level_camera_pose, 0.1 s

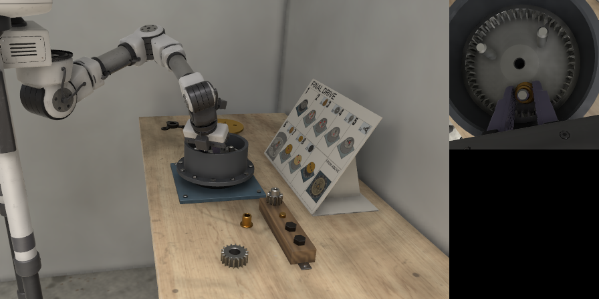R -19 478 1122, 14 89 43, 95 0 -31, 24. Base. Camera 574, 1 37 93, 100 -4 0
R495620531514589543595500469024 B500500500

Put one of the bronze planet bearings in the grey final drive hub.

R495620531514589543595500469037
